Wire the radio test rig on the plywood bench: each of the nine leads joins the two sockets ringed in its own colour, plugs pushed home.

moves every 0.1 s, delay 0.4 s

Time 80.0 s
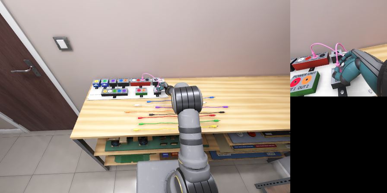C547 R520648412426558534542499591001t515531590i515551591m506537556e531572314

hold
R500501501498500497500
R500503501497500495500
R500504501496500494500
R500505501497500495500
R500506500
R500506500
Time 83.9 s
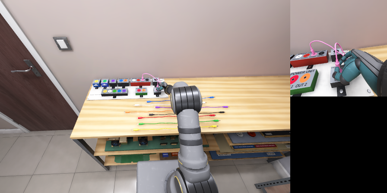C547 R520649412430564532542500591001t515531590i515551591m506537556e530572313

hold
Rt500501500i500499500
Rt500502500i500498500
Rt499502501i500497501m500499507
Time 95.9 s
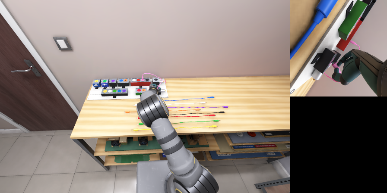C547 R524648414573534559436505577002t514528591i515548592m505538553e504577308

R497501497
hold
R500502499
hold
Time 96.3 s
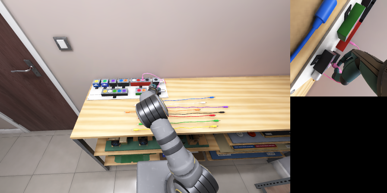C547 R523648413573534559436505577002t514528591i515548592m505538553e503577307

hold
hold
hold
hold
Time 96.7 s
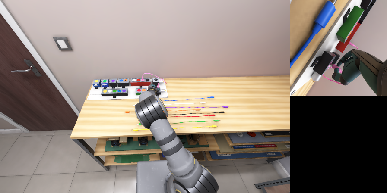C547 R522648413573534559436505577002t514528591i515548592m505538553e503577306

R501500500502500499500
R501500500503500499500
R501500500504500498500
R501501500505500498500
hold
R501502501
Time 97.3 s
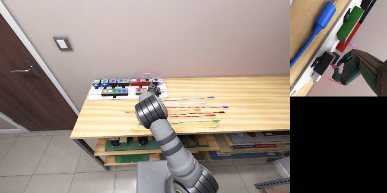C547 R522648413573533559436504577002t514528591i515548592m505538553e503577307

Rt501505498i501495498
R501502501t501504499
R501501500t500499502i500500502m500499510
Rt500502502i500499501
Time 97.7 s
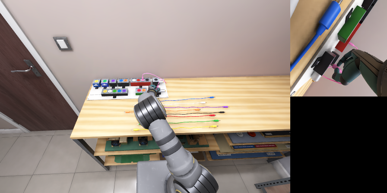C547 R522648413574529561436502577000t514530590i516546591m505538553e502578307

Rt500503502
Rt500502500i499500500
Rt500502498i500497498m500500499
Ri501496498m500500498
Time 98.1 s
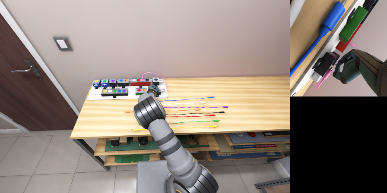C547 R522649413574528561436502577000t515533589i516543591m505537555e502579307

R501499500
R501491500t500498500i500502500
R501481500t499490501i498512501m500500501
R501473500t499486501i497519500m500500502
R501470500t500485501i498517500
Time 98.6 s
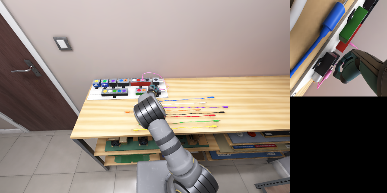C547 R522649413574528561436502577000t514534590i516543591m505536561e502579307

R501477500t500490500
R501485500
hold
hold
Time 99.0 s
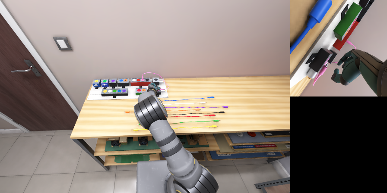C547 R522644413574528561436502577010t514523591i514556592m505536562e502577306

hold
hold
R501493501497499505500t500505500i500495500
R501486502494497510500t500503499i500497499m500500499
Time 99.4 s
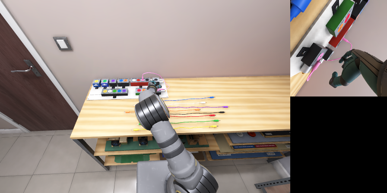C547 R522639413574529561436502577021t514516591i514563592m505536563e503573303

R501476503490495518500t500502500i500498500m499500500
R502470504486493525500i500499500m499500500
R503466504483492529500t500502499i500497499m500500499
R505465503482493531500t500502500i500498500m501500500
R506469502480494531500t500501499i500498499
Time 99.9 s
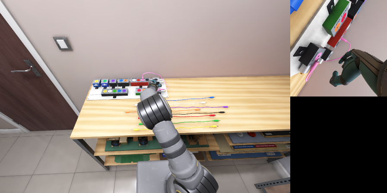C547 R521633413571535561434501576016t514519590i514559591m505537562e505567303

R508473501479496531500t500501500i500500501m500500501
R509480500479499531500
R510487499478502531500
R511492498478505531500
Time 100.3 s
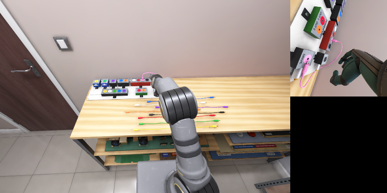C547 R521629414552564557430493571014t514521590i514558591m505536562e519562301

R512496497478508530500
R513500497478511529500
R514505498479514528500t500499500
R515512500480516528500
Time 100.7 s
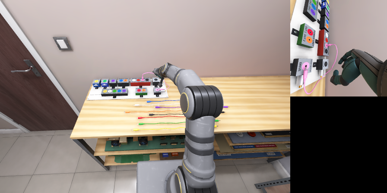C547 R523624413523590537434487574013t514522590i514558592m505536563e536562303

R515520501481518528500
R516528501482520528500
R516534502483521527500
R516539502484521527500
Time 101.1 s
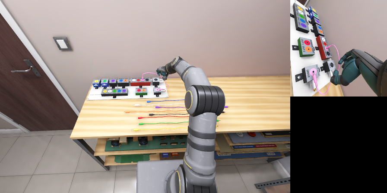C547 R526625412500599517447486584013t514521590i514558592m505536563e539564306

R515540502485521525500e514522515
R513536502488518521500e511519512
R510529502491514516500
R506518501495509510500
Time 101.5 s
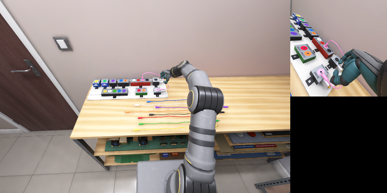C547 R529629412473596500469491595014t514521590i514558592m505536563e544566312

hold
R501503500499502502500
hold
hold
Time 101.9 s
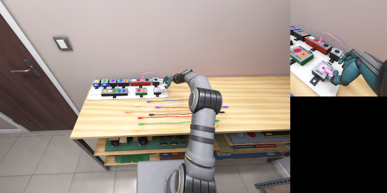C547 R532640412452587495488499599014t514521590i514558592m505536563e548572316

hold
R497506499t501504501i501496500
R493513499t500502500i500497499m500500499
R490518498500501499500m500501500
R489519498i500498499m500501500
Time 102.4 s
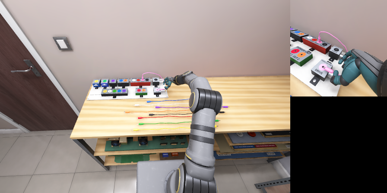C547 R532641412449586496491500600014t514521590i514558592m505536563e549573317

R491516499t501503499i501495499m500500499
R492513499t501501500i500500501m500499500
R494510499t500503499i500497499m500499499
R495508499t500500501i499501501m500500501
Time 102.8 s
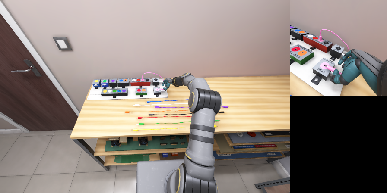C547 R530645412449586496492500600010t514523590i515555591m505537562e549574317

Ri500501500
Rt500500501
hold
hold
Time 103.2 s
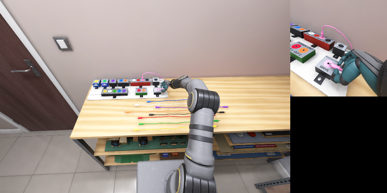C547 R528649412450586496492500600006t514525590i515552591m505536562e548575318

hold
hold
Rt500503500i500497501
Rt500505500i500495501
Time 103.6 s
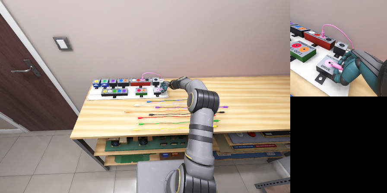C547 R527650412450586496492500600007t514525591i515554591m505537562e548575318

Ri500495500
Ri501494500
Rt500499499i500498499
Rt501502497i501496497m500500498
Rt501506496i501494496m500500497
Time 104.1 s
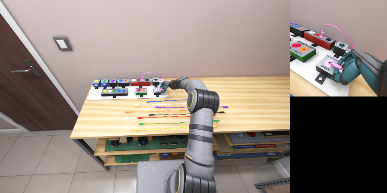C547 R527650412450586496492500600004t514527591i515552592m505537562e548575318

Ri501494496
Rt500507497i501493497m500500497
Rt501504499i501496499
Rt500502500i500498500m500500497
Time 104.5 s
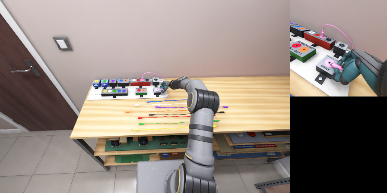C547 R527650412450586496492500600002t514528590i515549592m505537562e548575318

hold
Rm500500497
hold
hold
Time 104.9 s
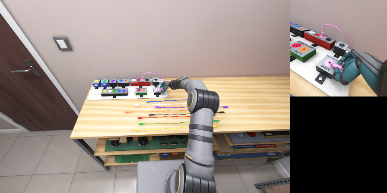C547 R527650412450586496492500600001t515529590i515548591m505537558e548575318

R500490500
R501480500500500498500
R501467501502501495500
R502457502505501490500
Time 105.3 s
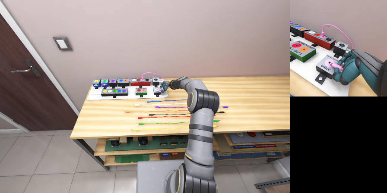C547 R527650412450586496492500600002t514528590i515548592m505537555e548575318

R504447503510502483500
R506441504514503476500
R507443504516502471500
R506450504517501469500
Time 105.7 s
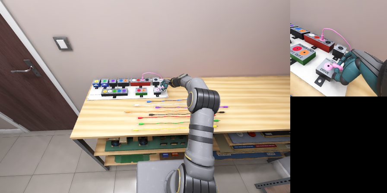C547 R527644412452588497492499600002t514528590i515549592m505537555e547573317

R505463503516498468500t501503499i501496498
R504476502515495467500i501497498
R502487500514492467500
R500495500514489467500
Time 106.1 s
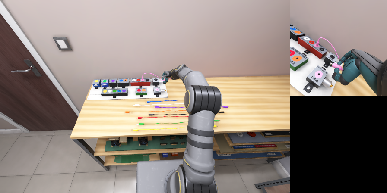C547 R531632413475596511494487599002t514528590i515549592m505537555e540567309

R497499499513486468500
R495501499512483469500
R493503499512481470500
R491505498512480471500
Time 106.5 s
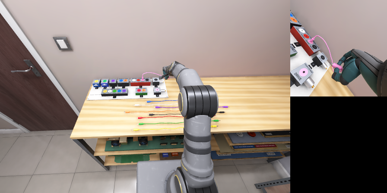C547 R533624414508596526482476595002t515528590i516548592m505537555e533562303

R490509498512478473500
R487513497512477474500
R486517497512475475500
R484521497512475476500
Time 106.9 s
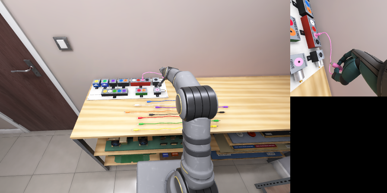C547 R532624414533585542457474586002t515528590i516548592m505537555e531560301

R483525497513474478500
R483528497512474479500
R485532497510478483500
R489534498508483487500e510517518
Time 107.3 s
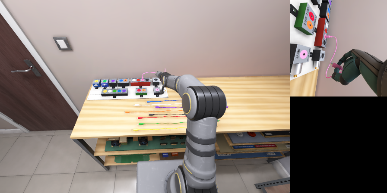C547 R529628414542567561431480570002t515528590i516548592m505537555e535560301

R493533499505489492500e507517518
R497529499e505515515
R499520499
hold
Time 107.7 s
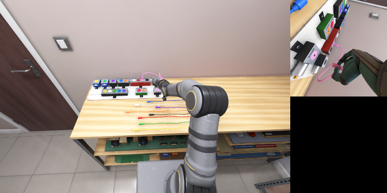C547 R523636414537550578412490547002t515528590i516548592m505537555e540563305

hold
hold
hold
hold
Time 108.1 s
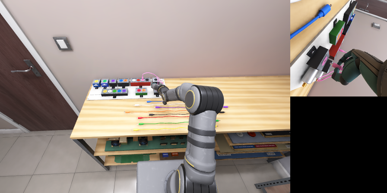C547 R521640414533545583409494540002t515528590i516548592m505537555e542564310

R501504500
R501508500
R501511500
R501510500
R501508500
hold
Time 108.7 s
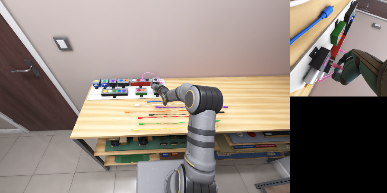C547 R522645414534545583409494541002t515528590i516548592m505537555e542568310

hold
Rt501504498i500496498m500501499
Rt501505498i500495498
Rt501506498m500501498
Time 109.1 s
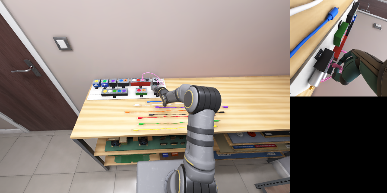C547 R522648414534545583409494541002t515528590i516548592m505537555e542570312

Rt502509496i502492496m500500499
Rt502516491i503486491m500500501
R500501501t504522485i505480484m500500501
R500504501i504479484
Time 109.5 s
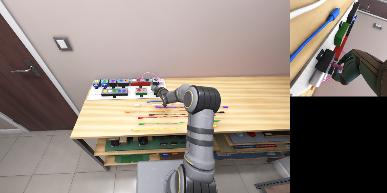C547 R522649414534545583409494541002t515529590i515548591m505537554e542570312

R500507501t504520488i504481487m500500499
R500510500t504522485i505480485
R500512500500500500500
hold
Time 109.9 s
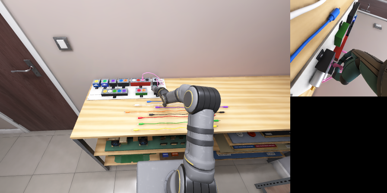C547 R522649414534545582409494541000t515530589i516548591m505538554e542570312

Ri505479485
hold
hold
hold
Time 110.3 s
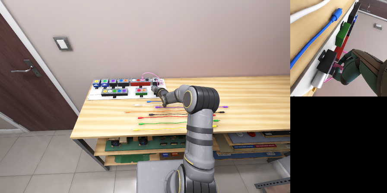C547 R522650414534545583409493541000t513531589i515548591m505538553e541571313

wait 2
R500499499t503512494i502488494
R499493496t500499500i500499500
R496483490i499500500
R494471483t500499499i499501499
R495455477500501500500t500499499i500501499
